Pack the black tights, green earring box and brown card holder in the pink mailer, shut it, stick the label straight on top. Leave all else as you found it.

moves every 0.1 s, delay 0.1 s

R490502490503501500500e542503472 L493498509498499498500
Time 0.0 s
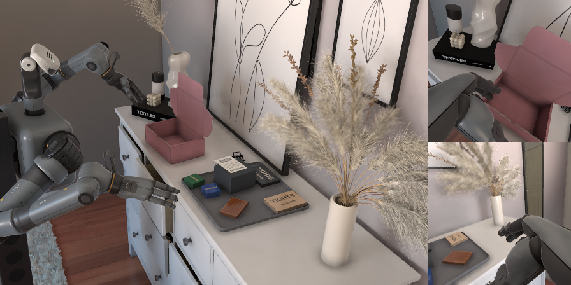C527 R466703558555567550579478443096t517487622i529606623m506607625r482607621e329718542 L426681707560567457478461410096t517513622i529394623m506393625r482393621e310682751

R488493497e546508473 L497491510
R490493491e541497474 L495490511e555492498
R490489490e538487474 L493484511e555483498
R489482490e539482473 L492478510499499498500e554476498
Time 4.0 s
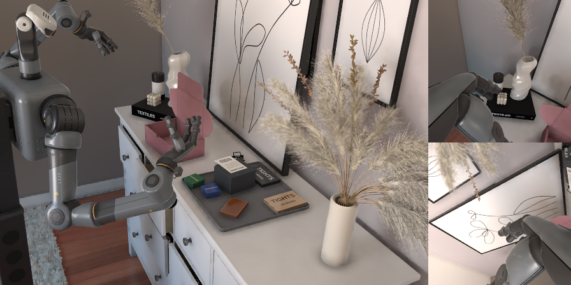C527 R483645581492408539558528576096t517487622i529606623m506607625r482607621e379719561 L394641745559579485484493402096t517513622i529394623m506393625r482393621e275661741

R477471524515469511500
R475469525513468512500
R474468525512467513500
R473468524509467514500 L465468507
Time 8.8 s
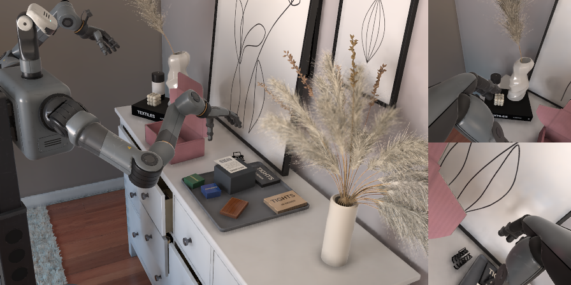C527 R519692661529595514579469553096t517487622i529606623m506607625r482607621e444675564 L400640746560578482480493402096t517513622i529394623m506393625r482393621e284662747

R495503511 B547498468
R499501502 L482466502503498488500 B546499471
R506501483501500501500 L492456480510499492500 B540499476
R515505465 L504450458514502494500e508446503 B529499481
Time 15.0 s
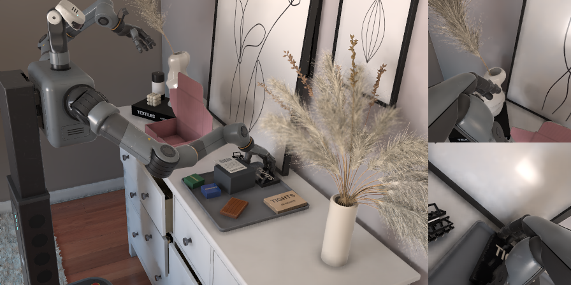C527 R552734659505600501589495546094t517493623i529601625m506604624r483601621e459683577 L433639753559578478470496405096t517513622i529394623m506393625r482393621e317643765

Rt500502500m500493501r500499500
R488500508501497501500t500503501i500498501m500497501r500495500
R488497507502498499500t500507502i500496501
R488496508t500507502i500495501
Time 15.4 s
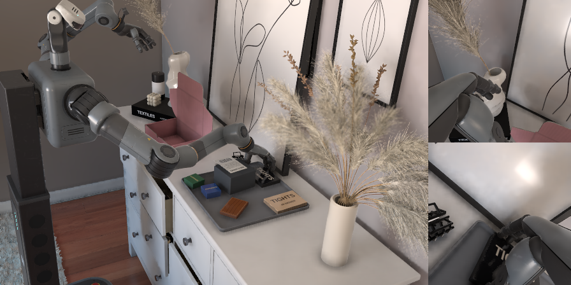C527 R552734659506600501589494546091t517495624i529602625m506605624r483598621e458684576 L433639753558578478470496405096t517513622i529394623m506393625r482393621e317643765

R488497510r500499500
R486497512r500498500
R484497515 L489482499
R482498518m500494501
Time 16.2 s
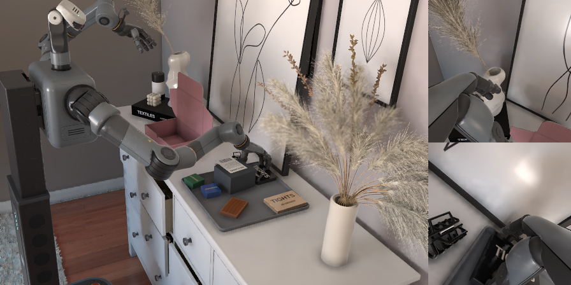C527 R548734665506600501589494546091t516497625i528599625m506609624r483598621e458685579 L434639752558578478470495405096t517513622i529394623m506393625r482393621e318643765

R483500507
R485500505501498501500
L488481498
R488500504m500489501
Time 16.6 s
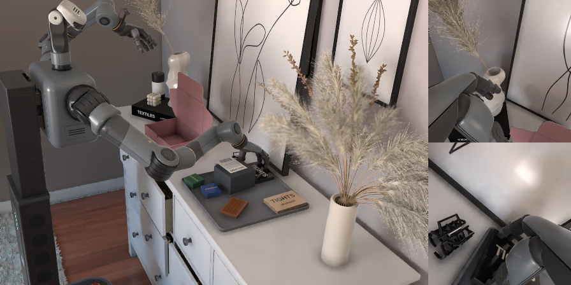C527 R546734666506600501589494546092t516498625i528600625m506612624r483599620e457686578 L434639752558578478470495405096t517513622i529394623m506393625r482393621e317643765

L488480499
Rm500490501
R490496507500497502500t500502500i500499500m500495501r500499500
R492491510500497503500t500499500i500499500m500500501r500499500
R492490511500497503500t499500500i500499500r500500501
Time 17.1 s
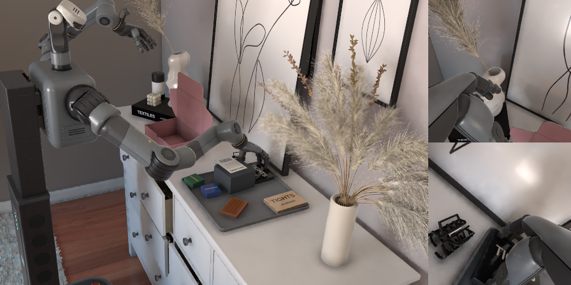C527 R546734666504600500589496546092t516497625i528600625m506612623r483599620e458685580 L434639752558578478470496405096t517513622i529394623m506393625r482393621e317643765

R492491509t500501500i500500501r500500501
R491494508m500499499r500500499
R492496507i500499500m500497500r500500499
R491499508i500499500m500496500
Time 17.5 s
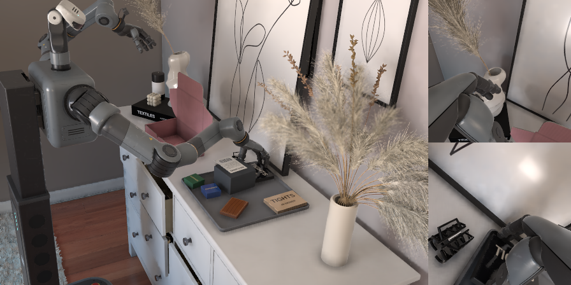C527 R547733667502600499589499546092t516497624i529601625m506611624r483598620e459684581 L434639753558578478470496405096t517513622i529394623m506393625r482393621e317643765

R490501508i500499499m500496500
R490502508
R490503508
R489503508t500502501m500496501r500499501
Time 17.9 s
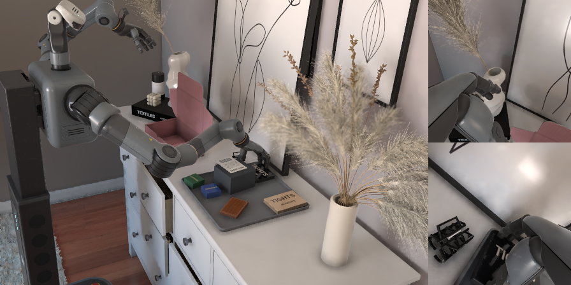C527 R547734667503600500589498546092t516496624i528600624m506609623r483599620e459685581 L433639753558578478470496405096t517513622i529394623m506393625r482393621e317643765

R489503508m500496502
Rt500503501m500495502
Ri500500501
hold
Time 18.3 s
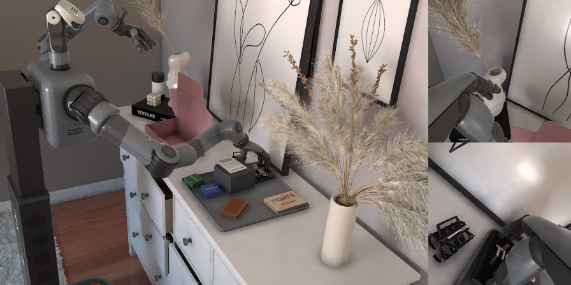C527 R547734667504600500589496546093t516496624i528600624m506609623r483599621e459685581 L433639753559578478470496405096t517513622i529394623m506393625r482393621e317643765

R490498510t500499500i500504500m500500503r500504500
R491494513r500505500
R492489514t500498499i501506498m500501502
R491485513i501508497m500502501
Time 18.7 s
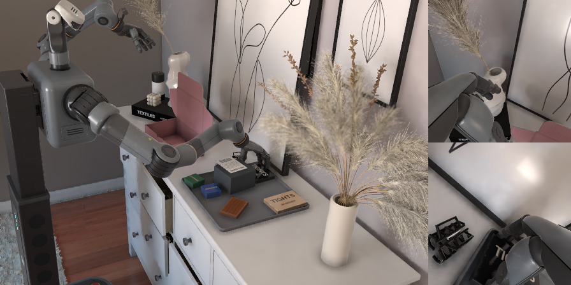C527 R547733667503600499589498546093t516494624i528599626m506608625r482603621e459685582 L433639753559578478470496405096t517513622i529394623m506393625r482393621e317643765

R491485513m500503500
Rt500496499i500503499m500500499r500503500
Rt501495499m500498499 L488481498
Rt501495499i500499501
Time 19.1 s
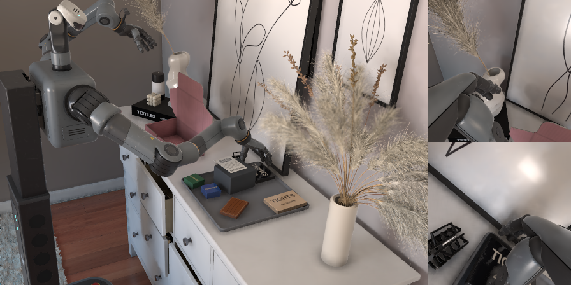C527 R548731667502600499589499546096t516492623i529607623m506610625r482606621e460684582 L434639753558578478470496405096t517513622i529394623m506393625r482393621e318643765

Rm500498500 L488481498
Rt500498499
R490495508 L491481498
R490495507
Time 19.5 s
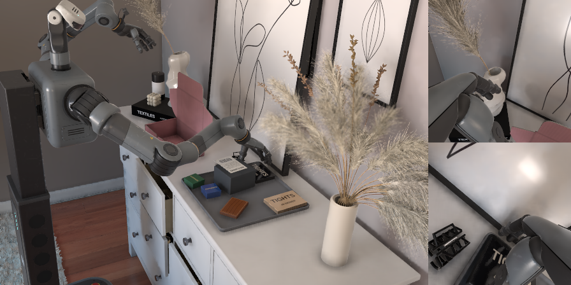C527 R548731668502600499589499546096t517488622i529606624m506608624r482607621e460684582 L434639752558578478470495405096t517513622i529394623m506393625r482393621e317643765

R490494507
hold
hold
hold
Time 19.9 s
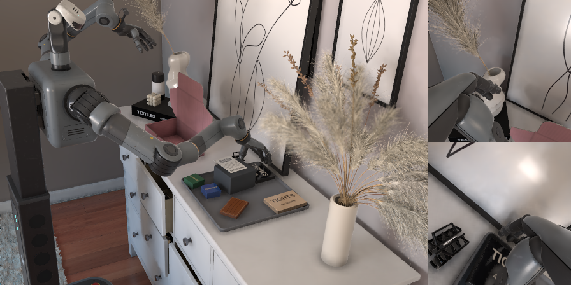C527 R548731667502600499589499546096t517487622i529606624m506608624r482607621e460684582 L434639752558578478470496405096t517513622i529394623m506393625r482393621e317643765

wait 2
R489496509t500504502i500497501m500496500r500496500
R489498510i500496501m500495500
R488500509
R488500508r500499500
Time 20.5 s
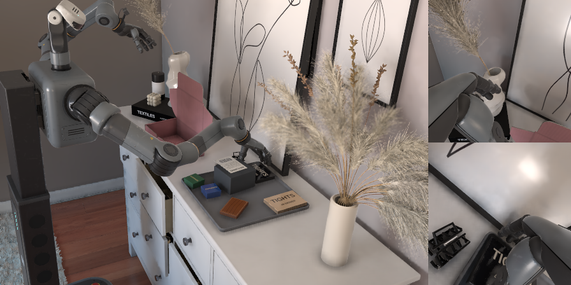C527 R548732667502600499589499546096t517490623i529602625m506604624r482603621e460684582 L434639752558578478470496405096t517513622i529394623m506393625r482393621e317643765

R487498506
R486498504
R486500504
R487500505
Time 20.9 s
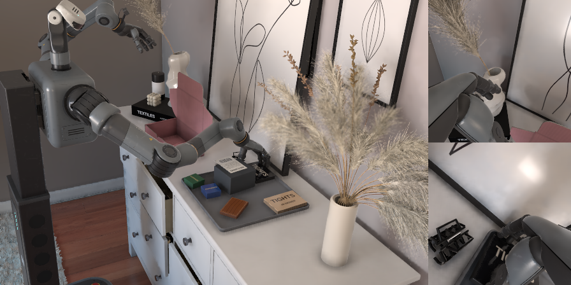C527 R546733666502600499589499546096t517491623i529602624m506603624r482603621e459685581 L434639752558578478470496405096t517513622i529394623m506393625r482393621e317643765

R488501506
R490503507 L489481499
R491501507
hold
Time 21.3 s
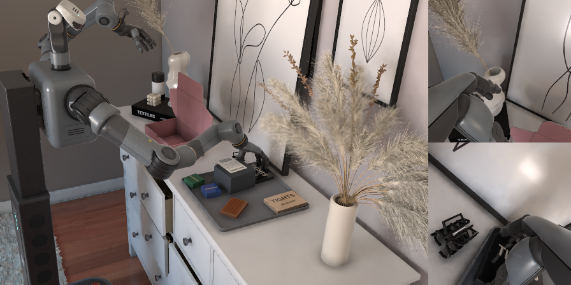C527 R546735666503600500589498546095t517491623i529602624m506602624r482603621e458686580 L433639753558578478470496405096t517513622i529394623m506393625r482393621e317643765

hold
hold
Rt500508501i499493501m500493501r501494500
R492498508t500513501i499488501m500488501r501488500
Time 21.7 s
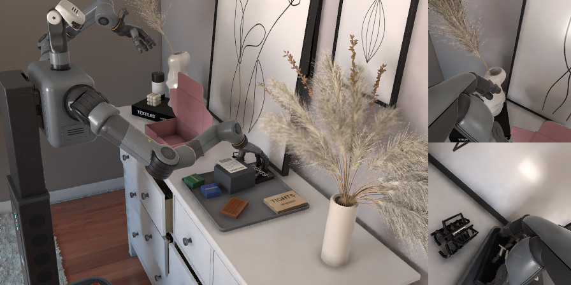C527 R546735666503600500588498547095t517491623i529602625m506603624r482603621e458686580 L433639753558578478470496405096t517513622i529394623m506393625r482393621e317643765

Rt500506502i500498501m500497501r501493500
Rt500510502i500498501m500496501r500498501
Rt500518503i500495502m500497501r500497501
R490498508i500492501
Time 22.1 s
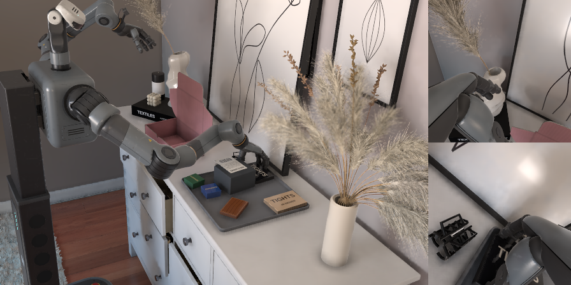C527 R546735666503600500589498546087t517495624i528597626m506600624r483598621e458686581 L433639753558578478470496405096t517513622i529394623m506393625r482393621e317643765

R491493508t500516502m500495500r500497501
R492487509t500515502r500496501
R493476510502497500500m500497500e514489530
R491466511502496500500 L489481498
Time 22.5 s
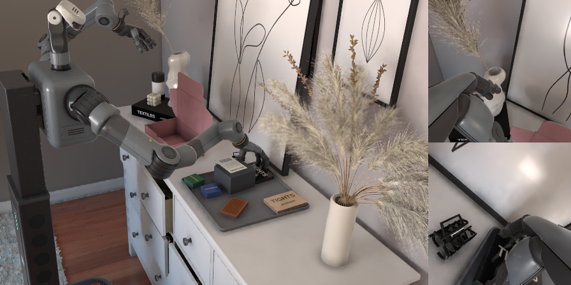C527 R546733667502600499589499546085t517497624i528597626m506598625r483599621e459684580 L434639753558578478470496405096t517513622i529394623m506393625r482393621e317643765

R490459513502494499500
R489457514501493499500
R489460513501493499500
R489467512502494500500
